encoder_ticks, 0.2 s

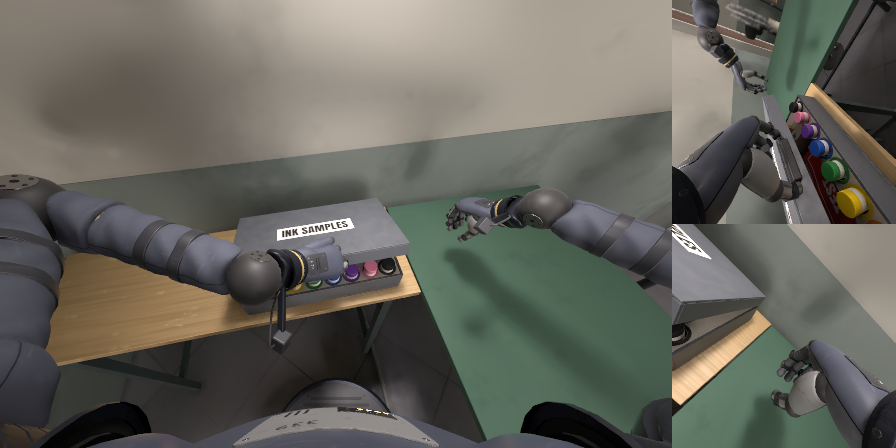R joints 55 73 -73 110 61 -43 23, 511 -319 147, 0 0 -100, 93 36 0, 20, tips 15 29 124, 21 65 125, 4 64 125, -13 65 121, -28 66 109. L joints 82 37 -110 139 18 -63 32, 393 28 188, 55 11 -83, -20 98 0, 44, tips 15 -7 125, 15 -86 125, 6 -45 62, -10 -43 56, -22 -42 51. Torso joints 810. Base. Head 0 52. Camera 126 -2 674, 62 0 -79, 0 -100 0
2675,2884,1222,3304,2744,1557,2312,20,15,29,124,21,65,125,4,64,125,-13,65,121,-28,66,109,2982,2470,794,3632,2251,1332,2416,44,15,-7,125,15,-86,125,6,-45,62,-10,-43,56,-22,-42,51,810,0,0,2048,2048,2640

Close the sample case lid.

2675,2883,1222,3305,2742,1555,2314,21,15,29,124,21,65,125,4,65,125,-13,65,121,-28,66,109,2938,2466,778,3619,2205,1333,2423,29,15,-20,124,16,-68,124,6,-45,62,-10,-43,56,-21,-41,52,810,0,0,2048,2046,2639
